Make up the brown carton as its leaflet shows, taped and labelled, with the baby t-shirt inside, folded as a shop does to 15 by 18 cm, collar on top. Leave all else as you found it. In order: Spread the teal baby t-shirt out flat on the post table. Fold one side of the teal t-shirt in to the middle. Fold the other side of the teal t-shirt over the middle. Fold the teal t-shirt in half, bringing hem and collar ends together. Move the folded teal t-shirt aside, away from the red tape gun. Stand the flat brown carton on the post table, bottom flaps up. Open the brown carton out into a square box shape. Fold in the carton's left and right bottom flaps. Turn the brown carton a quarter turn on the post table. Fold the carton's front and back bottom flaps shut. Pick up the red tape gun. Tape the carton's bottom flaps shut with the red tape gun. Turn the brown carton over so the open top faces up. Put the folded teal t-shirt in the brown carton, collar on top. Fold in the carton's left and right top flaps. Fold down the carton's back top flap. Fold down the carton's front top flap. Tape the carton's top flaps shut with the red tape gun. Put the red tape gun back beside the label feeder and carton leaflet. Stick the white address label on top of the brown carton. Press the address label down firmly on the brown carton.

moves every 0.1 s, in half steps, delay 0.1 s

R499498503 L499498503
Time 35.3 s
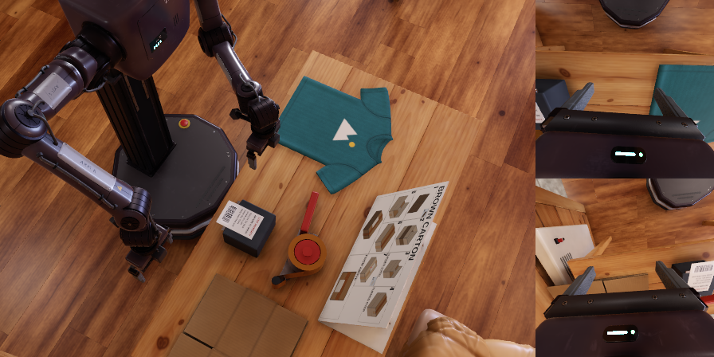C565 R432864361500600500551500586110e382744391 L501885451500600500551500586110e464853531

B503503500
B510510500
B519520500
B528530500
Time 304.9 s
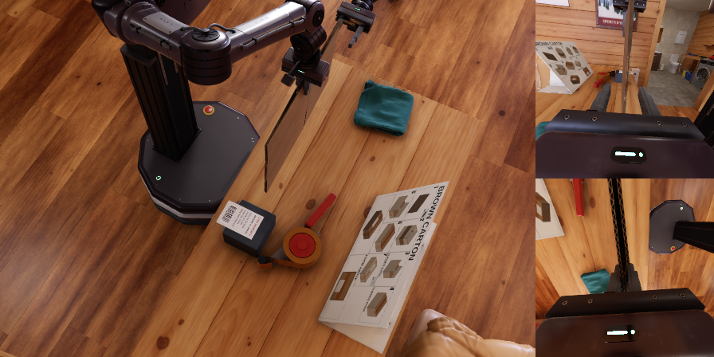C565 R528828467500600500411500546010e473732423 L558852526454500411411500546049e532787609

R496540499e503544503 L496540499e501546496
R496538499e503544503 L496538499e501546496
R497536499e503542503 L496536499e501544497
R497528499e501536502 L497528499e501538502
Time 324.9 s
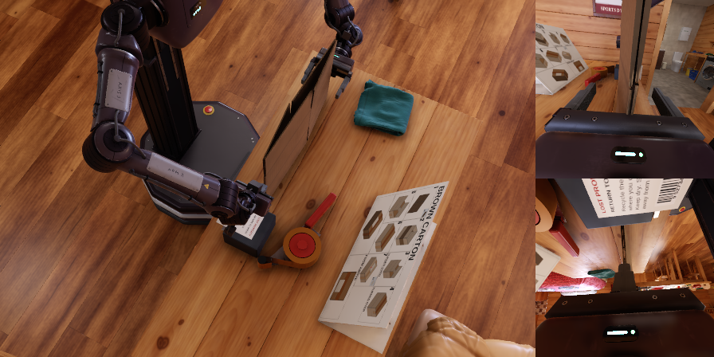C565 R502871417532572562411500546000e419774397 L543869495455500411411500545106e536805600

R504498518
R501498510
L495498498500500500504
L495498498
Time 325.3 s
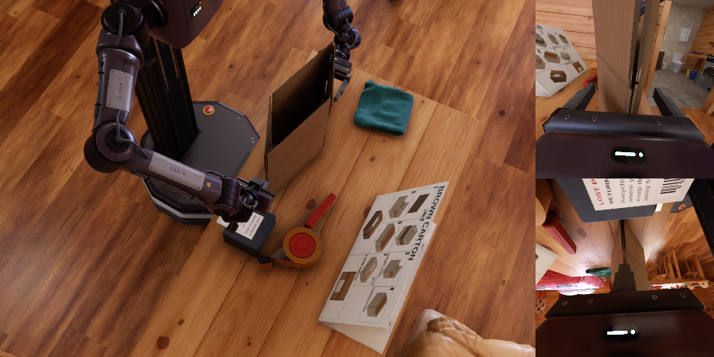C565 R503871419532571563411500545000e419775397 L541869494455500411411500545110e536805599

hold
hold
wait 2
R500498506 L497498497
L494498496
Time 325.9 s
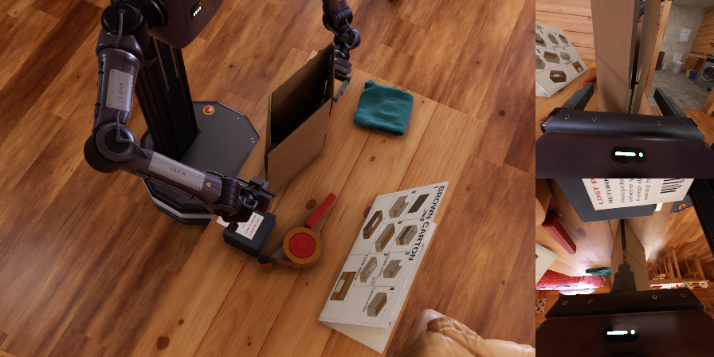C565 R503871419532571563411500545000e419775397 L541869493455500411411500545110e536805599

R500498506 L494498496
R500498506 L494498494
R501498508 L493498492
R503498508 L493498492
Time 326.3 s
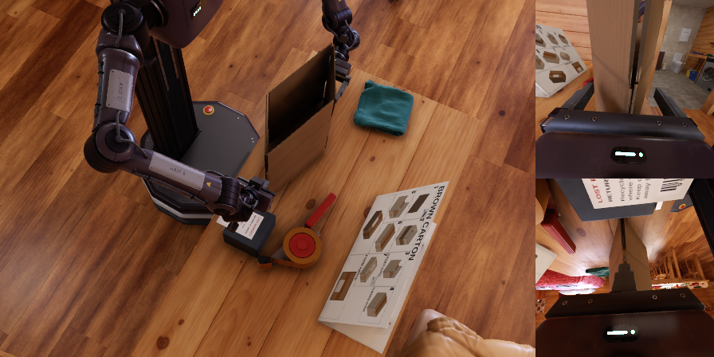C565 R503871419532571563411500545000e419775397 L540869492455500411411500545110e536806599

R503498508 L494498494
L494498494
R501498508 L493498492
L493498492
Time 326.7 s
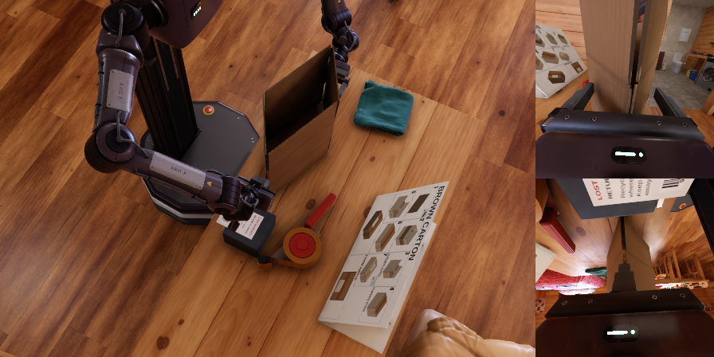C565 R504871420532571563411500545000e420775397 L540869491455500411411500545110e536806598

R500500506 L495498493
L496498495
hold
hold
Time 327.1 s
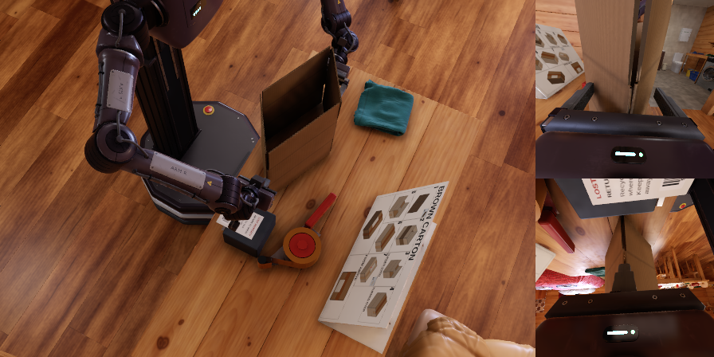C565 R504871420532571563411500545000e420775397 L540869490455500411411500545110e536806598

L496498501
L498498505
L501498510
R499498504 L505498515
L508498518
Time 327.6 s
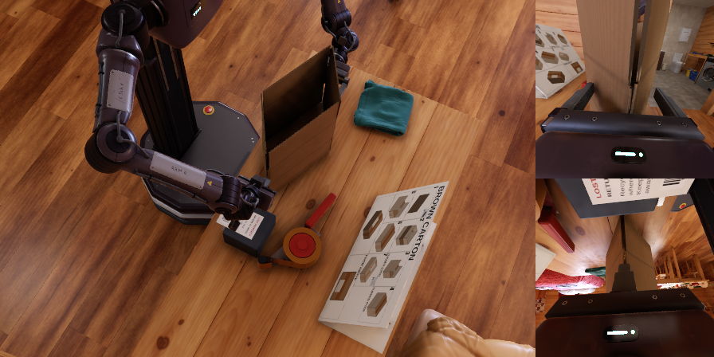C565 R504871421532571563411500545000e420775397 L540869492455500411411500545110e536806598

L509498520
L509498520
L509498520
L507500519
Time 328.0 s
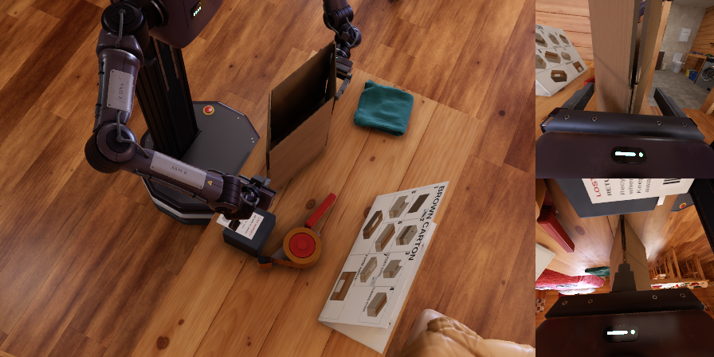C565 R504871421532571563411500545000e420775397 L542869496455500411411500545110e536805600

L506500517
L504500511
L503498508
L500498506
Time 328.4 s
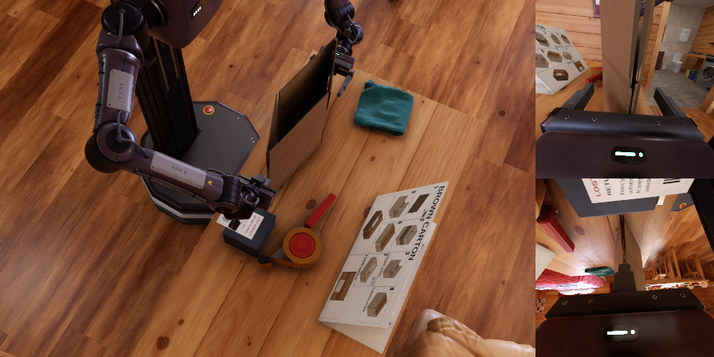C565 R504871421532571563411500545000e420775397 L544869498455500411411500545110e536805601

hold
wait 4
L499500503
hold
hold
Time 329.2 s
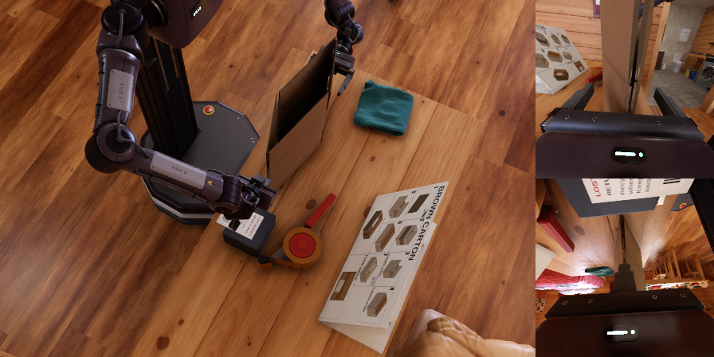C565 R504871421532571563411500545000e420775397 L544869499455500411411500545110e535805601

hold
R497496497 L503498509502500499494
R493494492498500501500 L508496518502500499488
R489494487 L516494533504500499500
R488492485496502501500 L521492541503500497484
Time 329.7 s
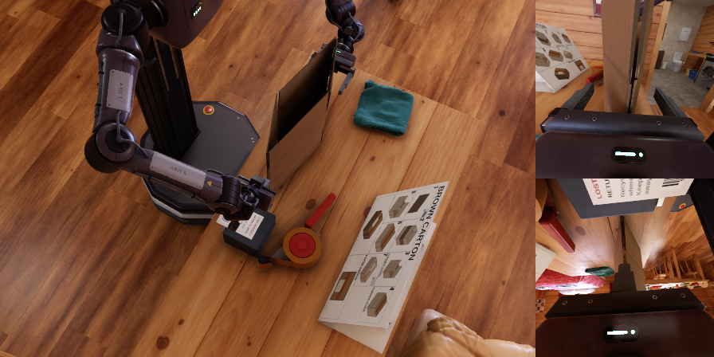C565 R503870419532571563411500545000e419775397 L545869501454501411411500546100e536803603

R490490484496502501500 L524490551505500496500
R491488486496500501506 L525488555508502497494
R492484490494500502500 L527488552507500495500
R494480494493500505508 L525488546507500495494
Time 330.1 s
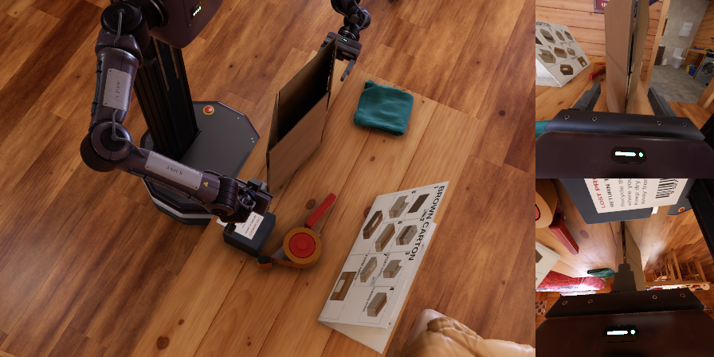C565 R501868416532573560411500546000e417773397 L551867512454507411411500546086e535797608

R494472496491500505500 L518486538509500495500
R496466495487500506503 L512484528511500494495
R495460498486500507500 L508480516511500494500
R494454496486500507503 L503478509513502494495
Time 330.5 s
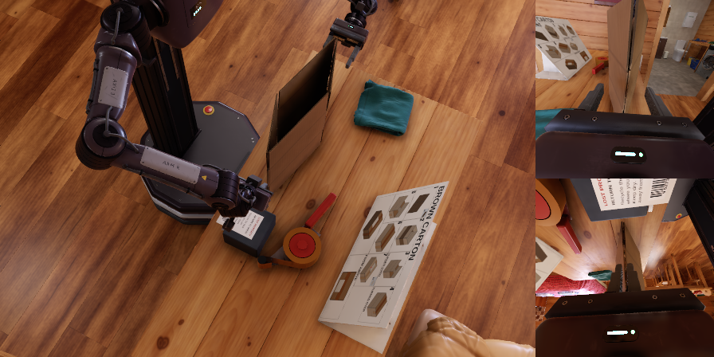C565 R501862415528579554411500546008e414769397 L555864520455515412411500545075e536789612

R494450496486500507500 L502472506516500492500
R494450496484500510503 L501466504518500492495
R494450496482500510500e506472500 L502462506519500489500
R494448496482500510503 L502458506521500488495
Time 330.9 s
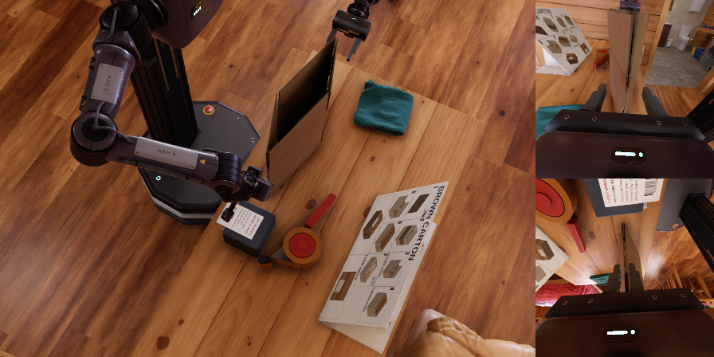C565 R500852413523587544411500546014e413765397 L556858521456528415411500545065e535778617

R492450496482498508500 L502456506523502488500
R493454498484498508503 L499456504523502488495
R495460498484500510500 L501458504525500487500
R495464498484500510503 L501458504527500486495
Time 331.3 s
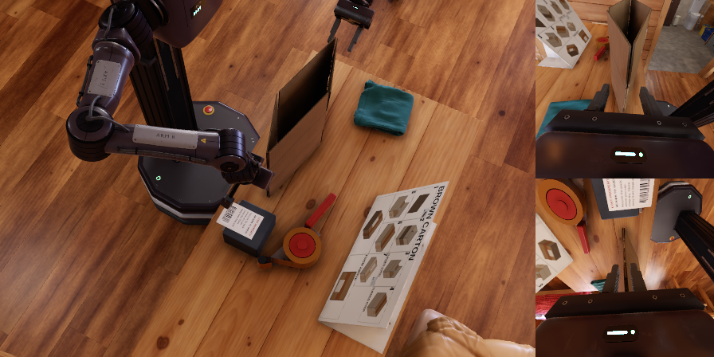C565 R499841412517593532411500546020e414760397 L557848522460546421411500546055e531771622

R497468503487496506500 L502460506527500486500
R499472509489492504503 L501464504526500489497
R501474515489490504500 L499466498526498491500
R503474522487490505500e527474503 L499466492528494490497
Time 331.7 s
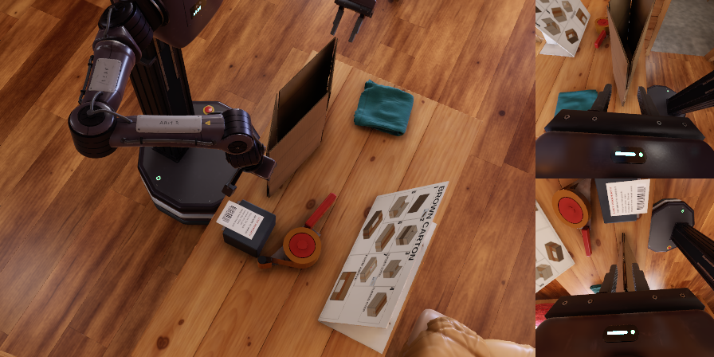C565 R498835413512596524410501543026e416757398 L557841522465563431411500545047e529768623

R505474528487490505500e530464507 L496466482532492489500
R507474532489490504505e533460510 L491466475533492491497
R507478533489490504500e535466509 L489466470533492491500
R510484535489492504503e537468510 L488468466534490488497
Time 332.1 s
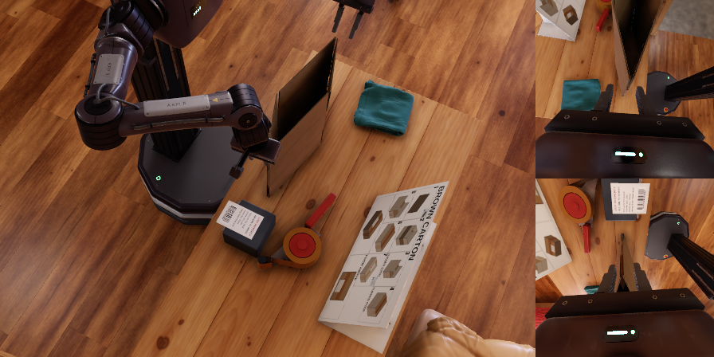C565 R500829419507599515407502535031e423749399 L557833518474581448408496539041e535761616

R510488535491492503500e538472512 L486472460534490488500e542446426
R508492535491492503500e537476510 L486478460533492491496
R508496535492490503500e536474513 L487482462528492490500
R507500538494490502500e536470517 L487488464526492491500
